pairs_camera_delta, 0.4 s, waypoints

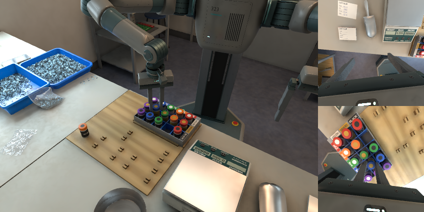R -13 4 910, 0 74 67, -98 12 -13, 30. L 420 48 625, 0 74 67, -93 -24 27, 128. Base. Camera 689, 0 -75 -67

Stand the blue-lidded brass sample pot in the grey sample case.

R: position x=+0 y=+9 z=+8 rotation rx=-0.3 ry=+0.0 rz=+0.1 grip=-30 | L: position x=+0 y=+0 z=+0 | base forward=+0 left=+0 turn_left=+0.0
